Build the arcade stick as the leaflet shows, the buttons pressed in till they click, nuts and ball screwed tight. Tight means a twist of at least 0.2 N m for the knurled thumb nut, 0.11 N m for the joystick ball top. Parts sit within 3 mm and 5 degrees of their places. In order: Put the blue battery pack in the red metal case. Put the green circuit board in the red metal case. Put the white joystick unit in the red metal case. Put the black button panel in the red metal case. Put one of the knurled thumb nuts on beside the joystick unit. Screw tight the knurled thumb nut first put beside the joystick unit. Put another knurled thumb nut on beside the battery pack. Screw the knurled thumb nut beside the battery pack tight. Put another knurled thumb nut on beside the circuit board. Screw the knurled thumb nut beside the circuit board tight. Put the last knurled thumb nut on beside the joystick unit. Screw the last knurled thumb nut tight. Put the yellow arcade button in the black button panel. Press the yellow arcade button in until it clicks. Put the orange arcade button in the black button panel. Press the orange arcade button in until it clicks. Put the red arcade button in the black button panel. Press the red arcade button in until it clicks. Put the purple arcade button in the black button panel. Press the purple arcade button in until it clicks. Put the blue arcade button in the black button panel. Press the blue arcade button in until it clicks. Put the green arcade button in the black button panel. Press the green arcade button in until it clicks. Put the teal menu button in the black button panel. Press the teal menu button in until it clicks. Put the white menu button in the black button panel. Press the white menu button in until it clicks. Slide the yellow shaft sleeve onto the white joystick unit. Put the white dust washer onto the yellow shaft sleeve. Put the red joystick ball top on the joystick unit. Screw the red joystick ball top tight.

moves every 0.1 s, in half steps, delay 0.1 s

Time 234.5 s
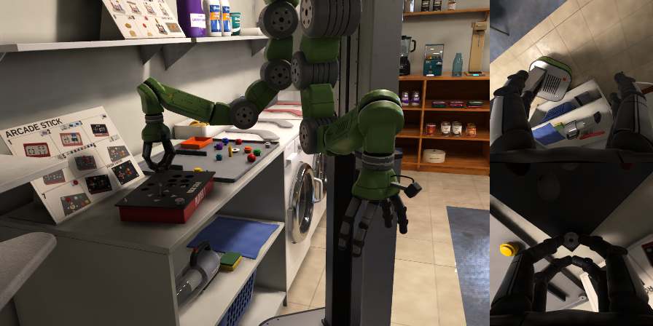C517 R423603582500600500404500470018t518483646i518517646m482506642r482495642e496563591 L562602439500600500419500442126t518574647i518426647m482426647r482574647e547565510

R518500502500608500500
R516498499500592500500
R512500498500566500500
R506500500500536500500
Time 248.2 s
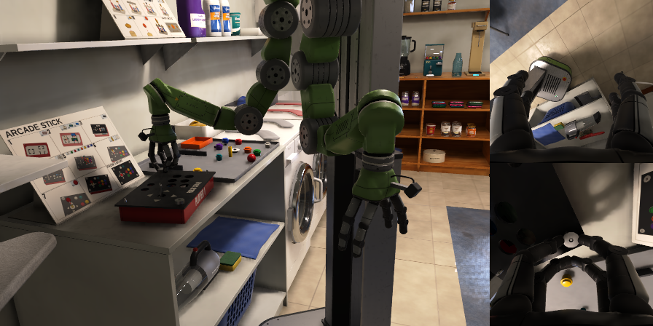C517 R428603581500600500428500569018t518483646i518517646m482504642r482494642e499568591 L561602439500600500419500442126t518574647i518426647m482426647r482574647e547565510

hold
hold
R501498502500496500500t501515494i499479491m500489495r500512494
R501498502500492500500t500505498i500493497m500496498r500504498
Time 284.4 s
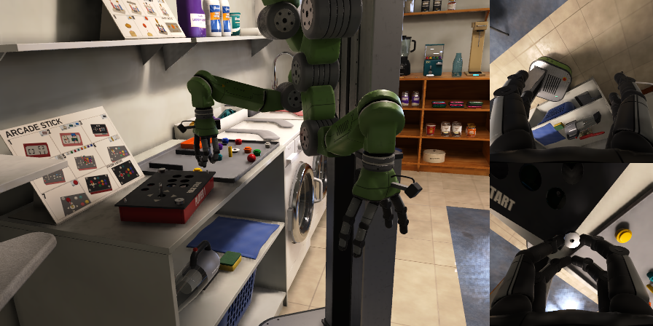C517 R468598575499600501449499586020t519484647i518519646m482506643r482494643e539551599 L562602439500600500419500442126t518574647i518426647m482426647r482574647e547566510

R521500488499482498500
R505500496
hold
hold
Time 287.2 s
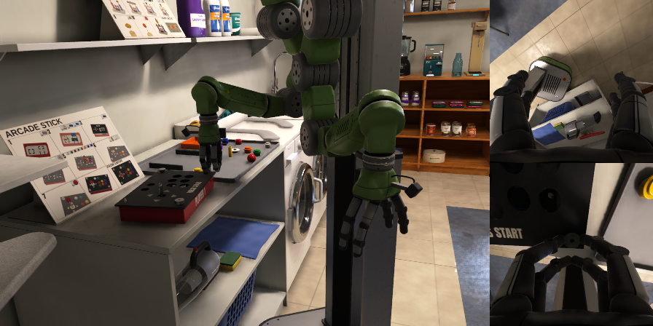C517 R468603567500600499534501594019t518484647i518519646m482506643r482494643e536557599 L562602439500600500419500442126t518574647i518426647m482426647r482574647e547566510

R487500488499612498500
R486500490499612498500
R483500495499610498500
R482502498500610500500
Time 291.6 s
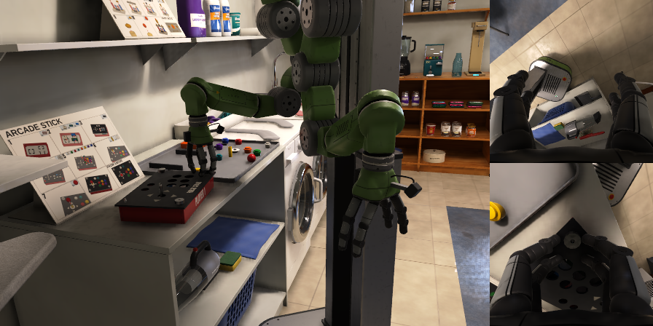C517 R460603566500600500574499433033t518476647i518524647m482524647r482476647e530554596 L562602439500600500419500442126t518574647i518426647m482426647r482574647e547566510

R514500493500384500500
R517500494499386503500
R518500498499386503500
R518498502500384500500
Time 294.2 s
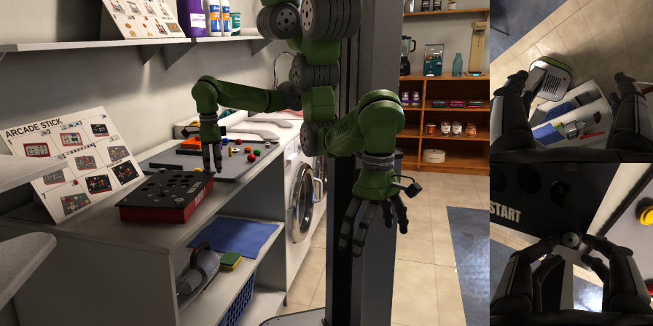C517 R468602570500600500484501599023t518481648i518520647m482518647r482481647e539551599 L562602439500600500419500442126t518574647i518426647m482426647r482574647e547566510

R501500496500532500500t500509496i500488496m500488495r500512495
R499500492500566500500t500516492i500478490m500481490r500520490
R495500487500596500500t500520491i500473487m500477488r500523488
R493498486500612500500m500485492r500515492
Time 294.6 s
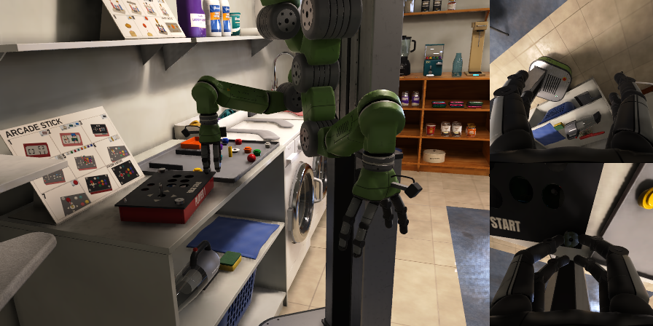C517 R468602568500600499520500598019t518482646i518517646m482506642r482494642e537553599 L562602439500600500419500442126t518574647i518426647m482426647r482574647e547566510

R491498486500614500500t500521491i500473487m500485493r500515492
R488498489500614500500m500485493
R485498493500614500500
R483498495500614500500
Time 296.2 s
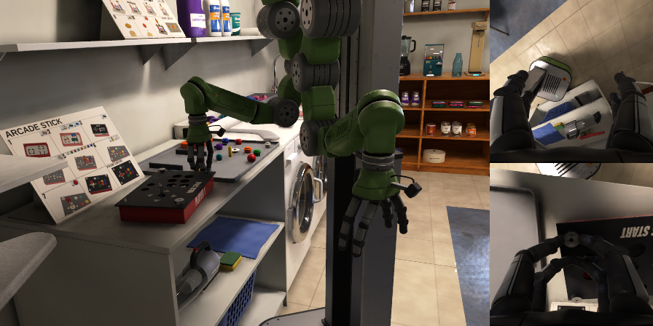C517 R460603571500600499455499411018t518484646i518518646m482505642r482494642e529563595 L562602439500600500419500442126t518574647i518426647m482426647r482574647e547566510

R515500512500614500500e517498505
R516500509500614500500e518498504
R517498507499614498500e517502505
R518498502499614498500e514506504
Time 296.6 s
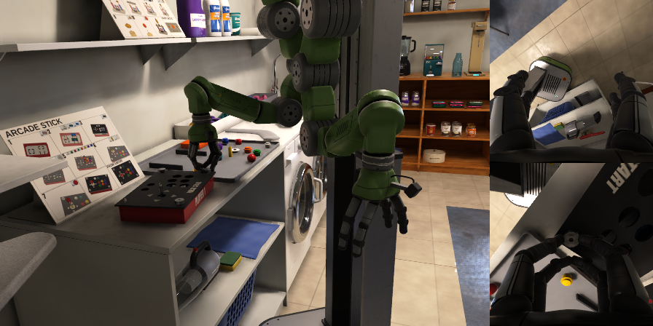C517 R463603574500600500403500476018t519483646i518517646m482505642r482494642e533563596 L562602439500600500419500442126t518574647i518426647m482426647r482574647e547566510

R516500499500610500500
R514500497500590500500
R509498497500566500500
R504498499500536500500
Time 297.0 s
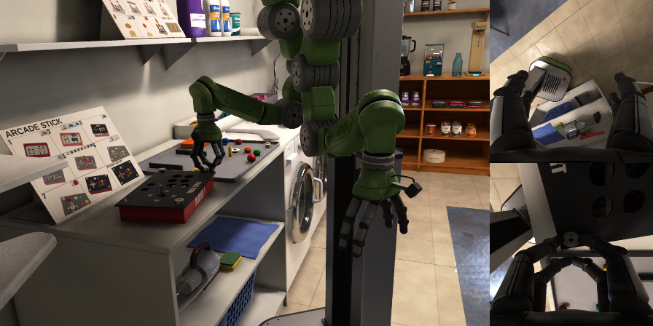C517 R466603573500600499412500547018t519483646i518517646m482505642r482494642e535566597 L562602439500600500419500442126t518574647i518426647m482426647r482574647e547566510

R502500499500512500500
hold
hold
R501498502500498500500t500515494i500478491m500489495r500512495
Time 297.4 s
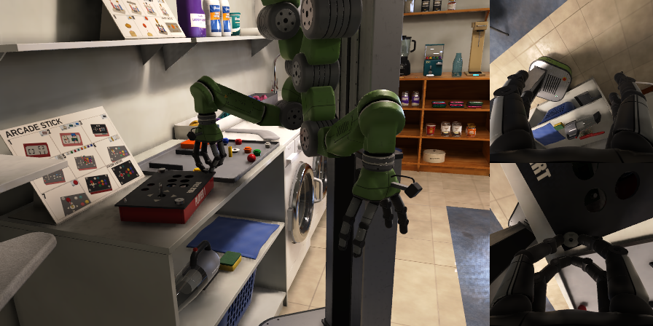C517 R466603573500600500417500556018t519483646i518517646m482505642r482494642e535566597 L562602439500600500419500442126t518574647i518426647m482426647r482574647e547566510

R499498503500492500500t500505498i500492497m500496498r500504498
R497500503500480500500t500499500i500501500m500501500r500499500
R495500504500464500500t500499500m500501500
R491500503500432500500t500499500i500502500m500501500r500499500
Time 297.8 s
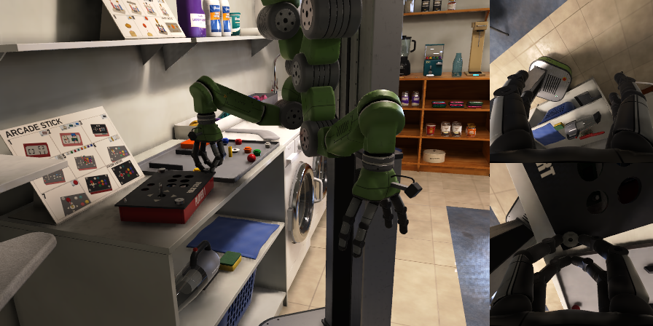C517 R466603573500600500410500543022t519481647i518519646m482507642r482493642e534565597 L562602439500600500419500442126t518574647i518426647m482426647r482574647e547566510

R487500505500404500500t500498500i500502500m500502500r500498500
R484500501498390501500t500495500i500505500m500508501r500492501
R482500498498388501500t499495500i500506500m500512503r500489503
R483498495501388502500t499498500i500504500m500512503r500489503e490478497
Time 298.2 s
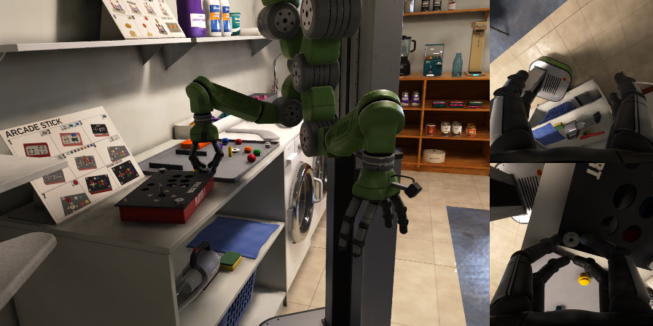C517 R462603574500600499406500467032t519476647i518523646m482514644r482486644e532563596 L562602439500600500419500442126t518574647i518426647m482426647r482574647e547566510

R487498492501388502500i500501500m500509502r500491502
R489498487500388500500i500499500m500506501r500494501
R491500486500388500500m500503501
R495500485498388501500m500502501r500498501
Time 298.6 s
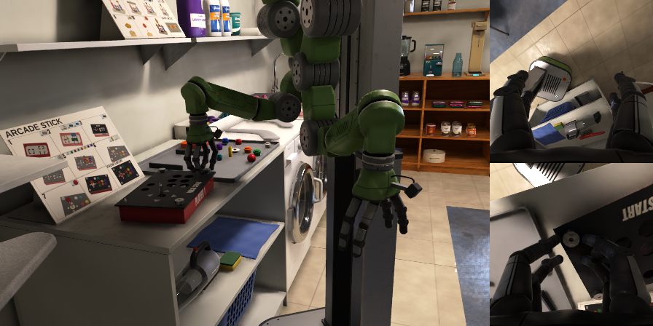C517 R459603571501600500462500407033t518476647i518524646m482523646r482477646e530558595 L562602439500600500419500442126t518574647i518426647m482426647r482574647e547566510

R499500484499388503500
R502498482499388503500
R507498485500388500500
R510498486500388500500
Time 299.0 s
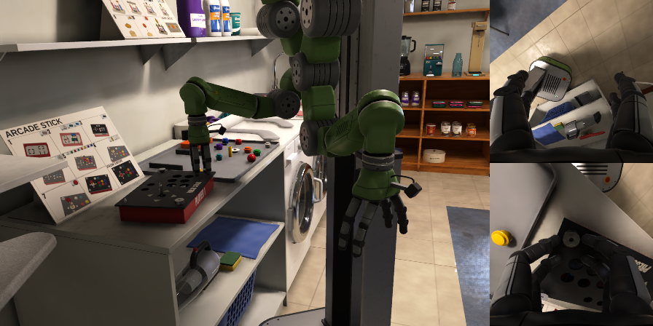C517 R460603567500600500545499410032t518476647i518524646m482524646r482476647e529555595 L562602439500600500419500442126t518574647i518426647m482426647r482574647e547566510

R512498487499388503500
R516500490498388501500
R517500494500388500500
R518500496500388500500
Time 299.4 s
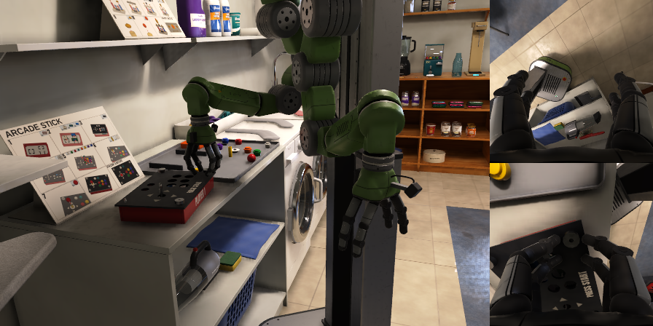C517 R463603565500600500597500474032t518476647i518524646m482524646r482476647e532552597 L562602439500600500419500442126t518574647i518426647m482426647r482574647e547566510

R517500500501390502500
R518500504498388501500
R518498509498388501500e518500509
R515500512500388500500e515510507
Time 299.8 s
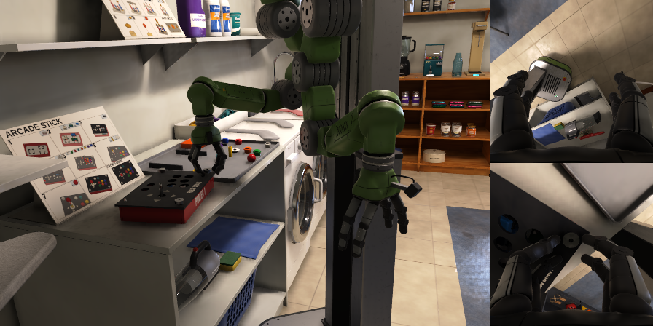C517 R466602565500600499584500555032t518476647i518524646m482524646r482476647e535549598 L562602439500600500419500442126t518574647i518426647m482426647r482574647e547566510

R513500514501388502500e515508506
R508500516500386500500e514504504
R506500517500390500500e509506501
R503500514500410500500e506504500
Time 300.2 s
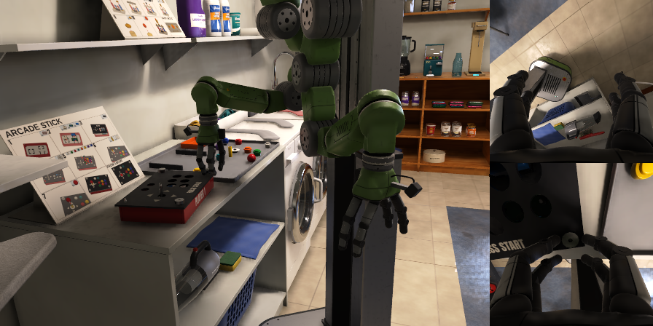C517 R468603569500600499507501600032t518476647i518524646m482524646r482476647e538551599 L562602439500600500419500442126t518574647i518426647m482426647r482574647e547566510

R501500510500434500500
R500500506500464500500
R499500503500488500500
hold
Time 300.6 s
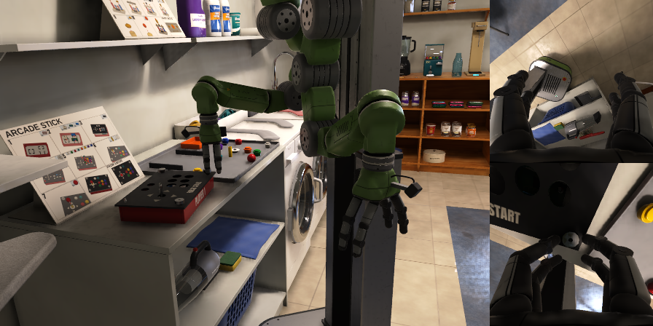C517 R468603570500600499484501599032t518476647i518524646m482524646r482476647e539551599 L562602439500600500419500442126t518574647i518426647m482426647r482574647e547566510

hold
R503498501500502500500t500503500i500498500m500497500r500503500
R502498499500506500500t500509500i500492500m500492500r500508500
R501500497500516500500t500511500i500489500m500489500r500511500
R501500496500532500500t500505498i500493498m500493498r500507498
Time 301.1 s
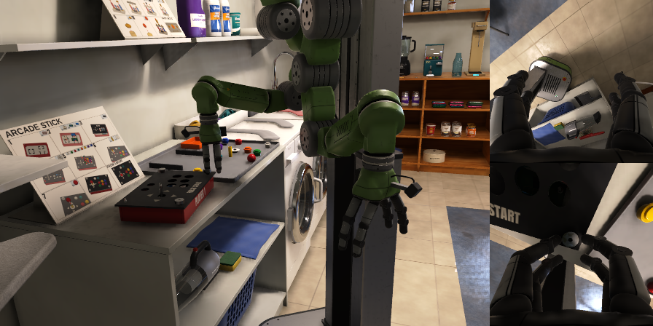C517 R468602570500600499487501599023t518481647i518520647m482519647r482481647e538551599 L562602439500600500419500442126t518574647i518426647m482426647r482574647e547566510

R499500492500566500500t500510495i500486494m500487494r500513494
R497502486500596500500t500517491i500476488m500480489r500521489
R493500486500610500500t500519491i500475488m500481490r500519490
R491498486500614500500t501521491i500473488m500485493r500515493
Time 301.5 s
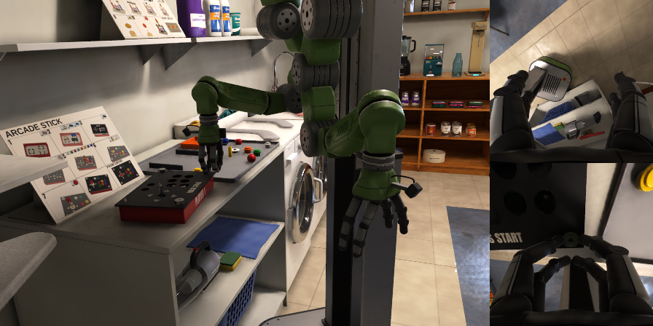C517 R468603567500600500551500586019t518483646i518517646m482506641r482495641e536555599 L562602439500600500419500442126t518574647i518426647m482426647r482574647e547566510

R488498489500614500500
R485498493499612498500
R483498495499612498500
R483498500500614500500
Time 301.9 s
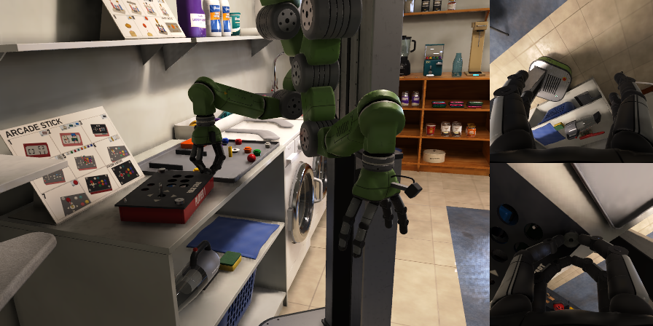C517 R465603565500600499596500529019t519483646i518517646m482505642r482495642e532559597 L562602439500600500419500442126t518574647i518426647m482426647r482574647e547566510

R482500504500614500500
R484500508500614500500
R487498511502612499500
R488500513502612499500t500519492i500472487e490506495
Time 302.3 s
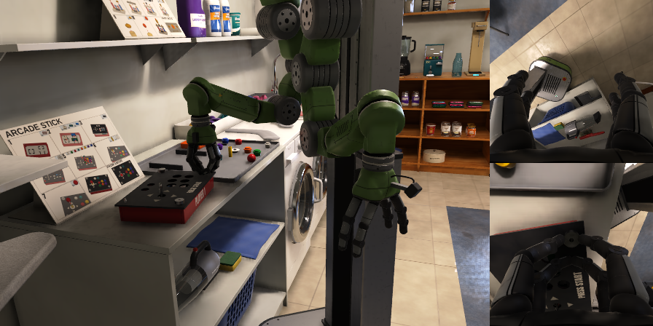C517 R461603565500600499585500447019t519484646i518518646m482505642r482495642e528563595 L562602439500600500419500442126t518574647i518426647m482426647r482574647e547566510

R491500516500612500500e495500498
R496498518500612500500
R498500518500612500500e502502499
R500500519499612498500e505498502
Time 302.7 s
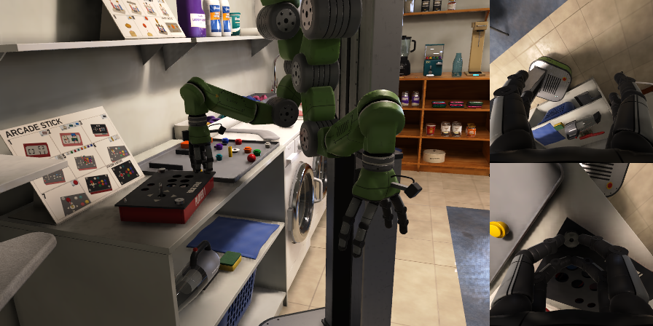C517 R459603569500600500516500401019t519483646i518518646m482505642r482495642e528563595 L562602439500600500419500442126t518574647i518426647m482426647r482574647e547566510

R505500520499612498500e508498504
R508500516500612500500e512500504
R512500515500612500500e514500504
R515500512500614500500e514500504
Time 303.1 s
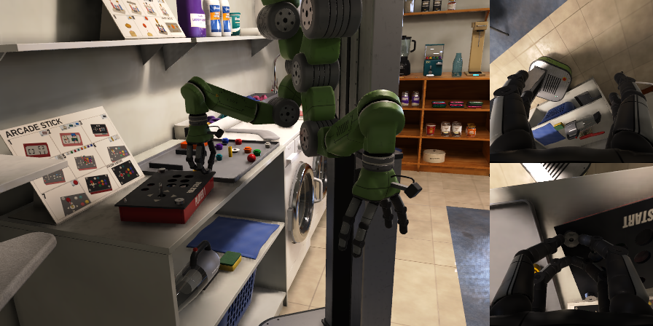C517 R461603573500600499429499429019t519483646i518518646m482505642r482495642e530563596 L562602439500600500419500442126t518574647i518426647m482426647r482574647e547566510

R516500509502614499500e515500506
R517500507501612497500e515500506
R518500502499612498500e515502506
R516500499500610500500i501472486
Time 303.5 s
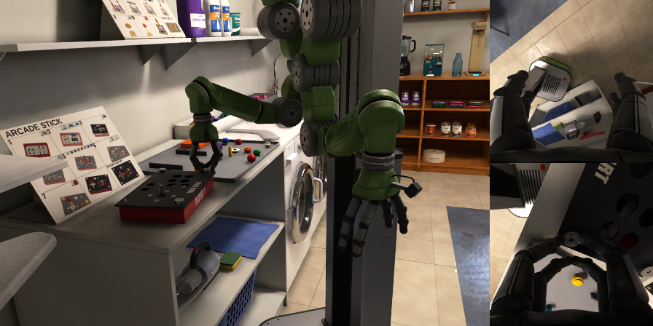C517 R464603574500600499400500496019t519483646i518518646m482505642r482495642e534563597 L562602439500600500419500442126t518574647i518426647m482426647r482574647e547566510

R514500497500592500500
R509500497500566500500
R504500499500536500500i501472486
Ri501472486
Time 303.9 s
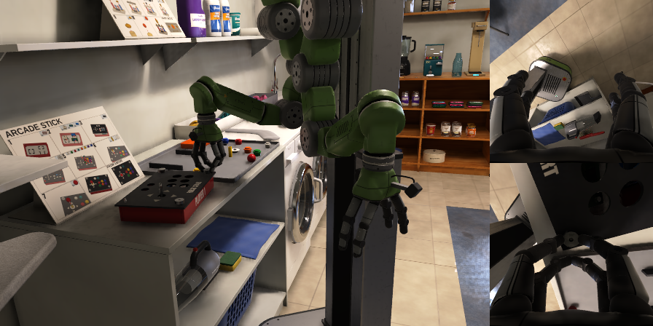C517 R466603573500600499416500555018t519483646i518517646m482505642r482495642e535566597 L562602439500600500419500442126t518574647i518426647m482426647r482574647e547566510

R501500502500502500500i501472486
Ri501473487
Ri502472486
Ri502472486
Ri502472486
R499500503i502472486
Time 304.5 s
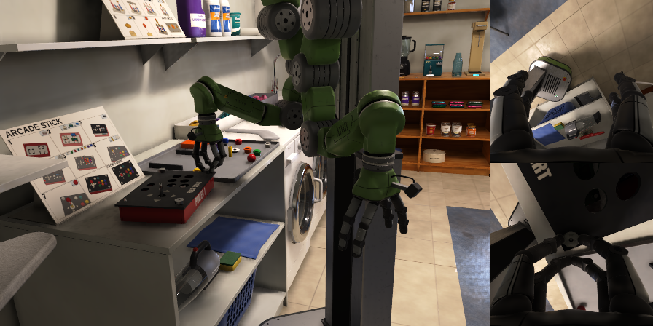C517 R466603573500600499417500555018t519483646i518517646m482505642r482495642e535566597 L562602439500600500419500442126t518574647i518426647m482426647r482574647e547566510

Ri502472486
Ri502473487
Rt499520491i502473487
Ri502473487
Ri502473487
R499500503500498500500t500510497i501486495m500493497r500508497
R499500503500496500500t501500500i500499500m500499500r500501500
R498500505500488500500t500499500i500501500m500501500r500499500
R498500505500474500500t500499500i500502500m500501500r500499500
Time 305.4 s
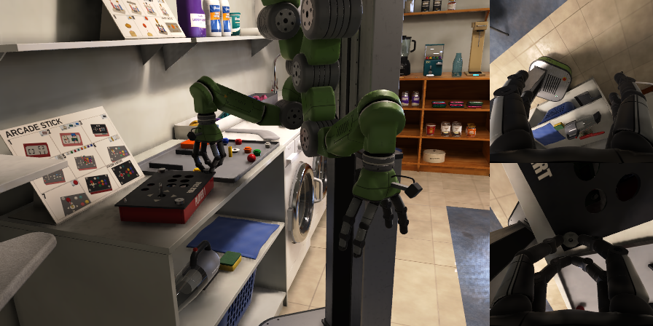C517 R466603573500600499414500551022t519480647i518518646m482507643r482493643e535566597 L562602439500600500419500442126t518574647i518426647m482426647r482574647e547566510

R493500505500448500500t500499499m500502499r500498499
R486500503500416500500t500498500i500503500m500502500r500498500
R484500501501394502500t500495499i500505500m500510502r500489502
R483500500501388502500t500495499i500504500m500512503r500487503
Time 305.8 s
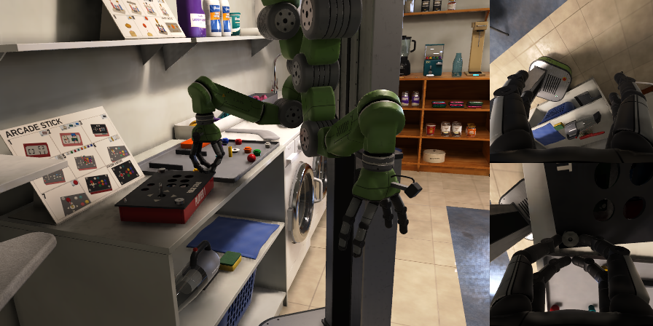C517 R464603574500600500400500507026t519478647i518520646m482509642r482491642e533563596 L562602439500600500419500442126t518574647i518426647m482426647r482574647e547566510

R484500497500386500500t500498500m500512503r500488503
R487498492500388500500m500508502r500493502e490480497
R488498489498388501500r500496501e493476498 Le500500500
R489500487498386501500t500501500r500498501
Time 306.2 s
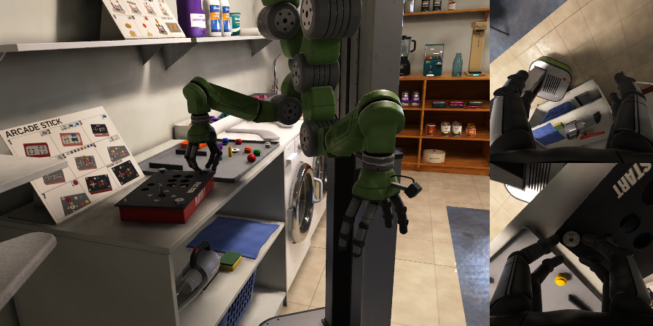C517 R460603573500600500429500430033t519475647i518524646m482522646r482478646e531559596 L562602439500600500419500442126t518574647i518426647m482426647r482574647e547566510

R495500485499386503500
R498498482499388503500m500501501
R500498483501388502500
R505500483500386500500
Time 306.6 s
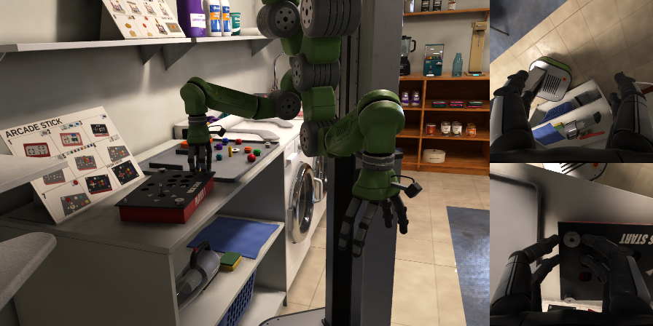C517 R459603569500600499506499400032t519476647i518524646m482524646r482476647e530556596 L562602439500600500419500442126t518574647i518426647m482426647r482574647e547566510

R507500485500388500500
R512500487500388500500
R514498491499388503500
R516498492498388501500
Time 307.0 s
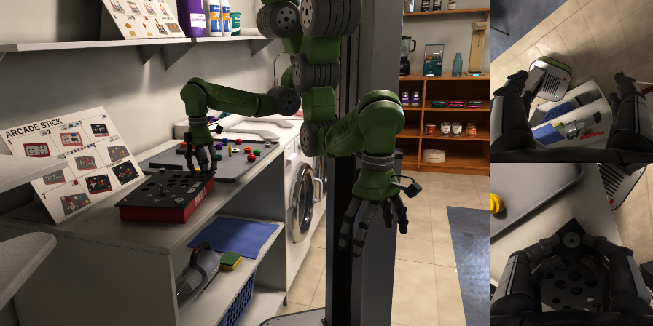C517 R461603566500600500586500448032t519476647i518524646m482524647r482476647e531553596 L562602439500600500419500442126t518574647i518426647m482426647r482574647e547566510

R517498494500388500500
R519500500500388500500
R518500504498386501500
R517500507499386503500e518500509
